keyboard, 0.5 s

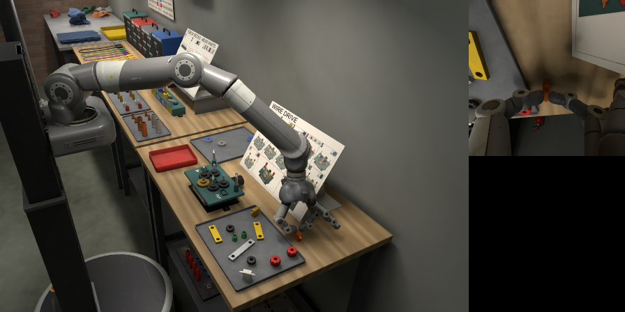R 212 831 903, 8 96 -28, 97 -1 26, 6, tips 0 -17 158, 30 121 160, 0 12 160, -30 120 161. Base. Camera 863, 0 52 85, 100 -1 0

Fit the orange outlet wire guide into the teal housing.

> a5 r24 s1 x6 index 0 -12 9 middle 0 -1 0 ring 0 -12 8
